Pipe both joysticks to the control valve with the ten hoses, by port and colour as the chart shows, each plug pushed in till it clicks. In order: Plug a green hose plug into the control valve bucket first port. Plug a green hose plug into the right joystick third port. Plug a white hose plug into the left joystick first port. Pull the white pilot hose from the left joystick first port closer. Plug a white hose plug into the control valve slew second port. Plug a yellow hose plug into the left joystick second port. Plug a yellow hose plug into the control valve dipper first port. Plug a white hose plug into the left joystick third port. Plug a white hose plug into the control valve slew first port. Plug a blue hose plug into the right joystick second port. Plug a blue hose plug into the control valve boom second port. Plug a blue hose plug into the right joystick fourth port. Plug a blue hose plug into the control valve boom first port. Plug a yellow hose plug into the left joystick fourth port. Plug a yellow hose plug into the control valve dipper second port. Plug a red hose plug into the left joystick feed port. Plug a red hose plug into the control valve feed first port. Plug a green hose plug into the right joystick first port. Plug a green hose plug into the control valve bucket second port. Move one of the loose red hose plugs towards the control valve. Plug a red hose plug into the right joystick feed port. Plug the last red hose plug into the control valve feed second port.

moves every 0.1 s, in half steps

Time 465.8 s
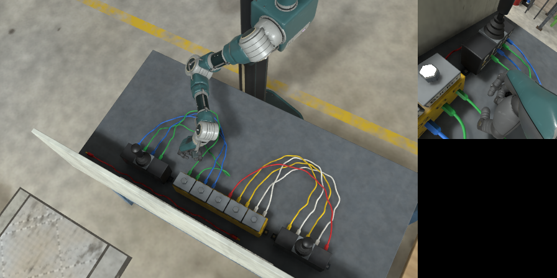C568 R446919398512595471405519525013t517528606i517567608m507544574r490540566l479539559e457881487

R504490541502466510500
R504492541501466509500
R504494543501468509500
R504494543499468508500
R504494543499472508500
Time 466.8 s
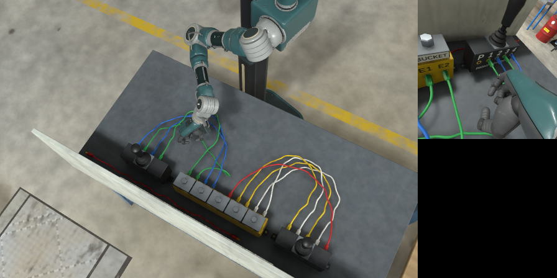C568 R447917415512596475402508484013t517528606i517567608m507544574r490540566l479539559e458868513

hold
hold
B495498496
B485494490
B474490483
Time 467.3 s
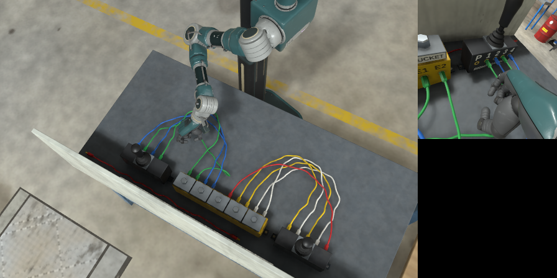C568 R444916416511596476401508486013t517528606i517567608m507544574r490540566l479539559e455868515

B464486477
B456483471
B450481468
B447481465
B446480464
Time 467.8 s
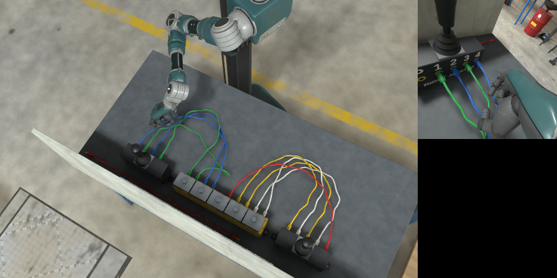C568 R411917437509596474400508497013t517528606i517567608m507544574r490540566l479539559e434868534

B447480465
B450481467
B455484471
B463486475
B472489481
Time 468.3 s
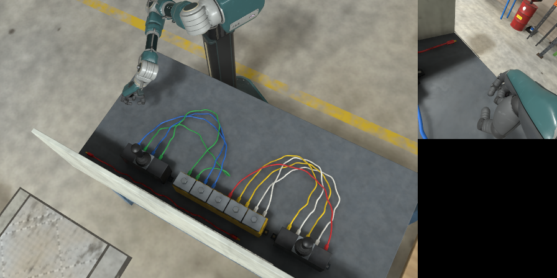C568 R379917465506596473401508508013t517528606i517567608m507544574r490540566l479539559e413868558

B482493487
B492497495
hold
hold
hold
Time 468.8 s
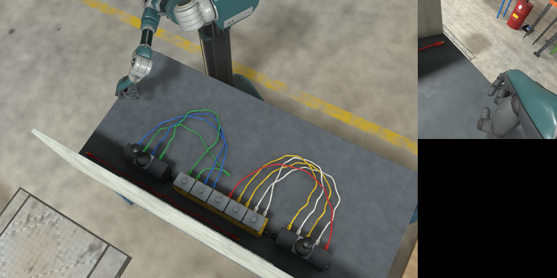C568 R375916469505596473401508510013t517528606i517567608m507544574r490540566l479539559e410868562

hold
hold
hold
hold
hold
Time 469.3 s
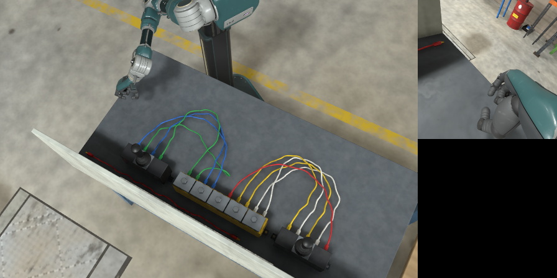C568 R374917470505596473401508510013t517528606i517567608m507544574r490540566l479539559e410868562

R491500490500492500500t500498501i500501500
R477500477499484502500e487504484
R460502461501478503500e483516473
R449504450501474503500t500499500e465506464
R439504439501472503500e459506454
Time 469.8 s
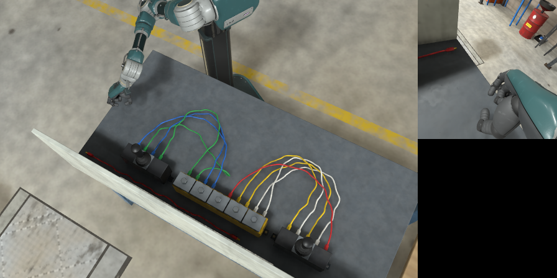C568 R364918461508597475400507493015t517526607i517568608m507544574r490540566l479539559e405869558

R432502434498472504500e470528442
R431502432498472504500e484548430
R428502433498472504500e478536428
R429502431498472504500e458506430
R429504431498472504500
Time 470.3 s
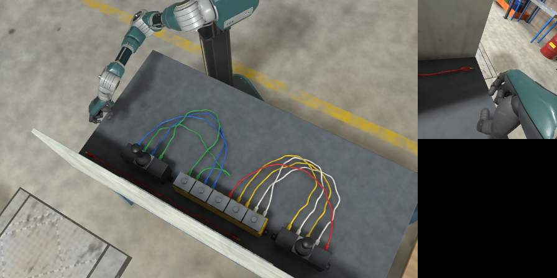C568 R345919443513596477406505467015t517526607i517568608m507544574r490540566l479539559e397875541

R428504433500472504500
R428504433500472504500
R429504431498472504500
R431506432498472504500
R437524439498472504500
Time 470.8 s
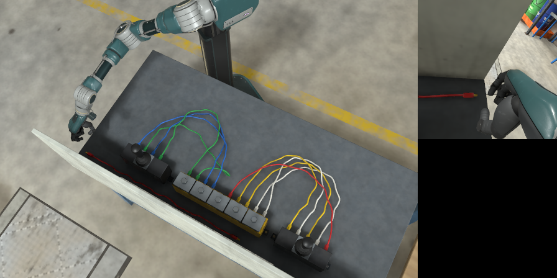C568 R326921425517597480417503444015t517526607i517568608m507544574r490540566l479539559e383867521

R445544446498474504500
R463558465498474504500
R480560481498474504500
R494550493498476504500
R501534498497480503500
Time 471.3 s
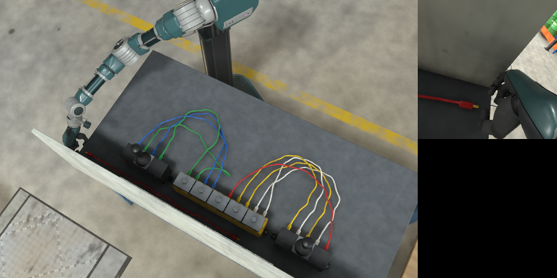C568 R318935418519597483433500426015t517526607i517568608m507544574r490540566l479539559e382868501

R504518502
R506504502500496500500
hold
R504498502
hold
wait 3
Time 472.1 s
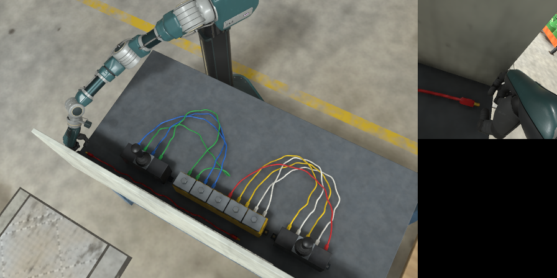C568 R318937418520597483435500424015t517526607i517568608m507544574r490540566l479539559e383868498

hold
R506496500
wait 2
R504498502
hold
R512496498500498500500t500502499i500498499
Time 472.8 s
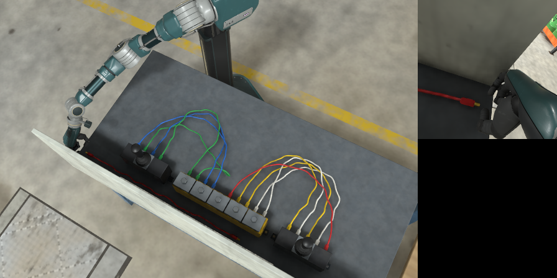C568 R319937418520597483435500424015t517526607i517568608m507544574r490540566l479539559e383868498

R524496490500492500500t501505498i501495498m500500499r500500498l500500499
R534502486502486501500t500502499i500498499m500500501r499500500l501500500
R537510485502482501500t501504499i501496499m500500499r500501498l500500499
R530518486500480500500t500498501i500502501m500500501r500500501l500500501
R518522493500482500500
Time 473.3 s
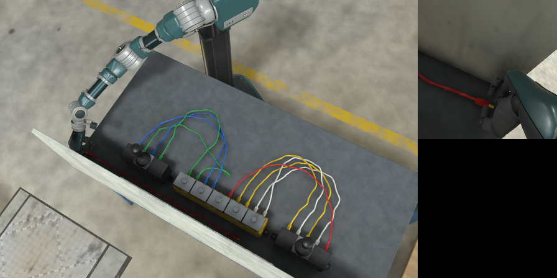C568 R326940415522597487447500415010t517529606i518565607m507543574r490540565l479539559e384870497

R510518498500488500500
hold
hold
hold
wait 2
R506500502
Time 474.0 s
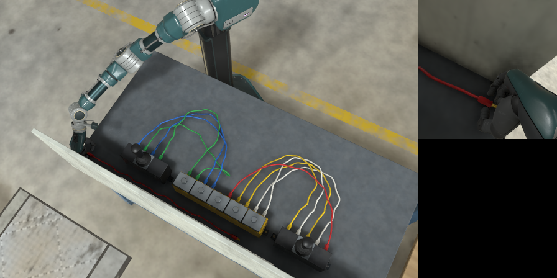C568 R326942414522597488450500413013t517527606i518567607m507544574r490540566l479539560e385870494

R506502502498500499500
R506504502
R504504500
R504504500
R504502502
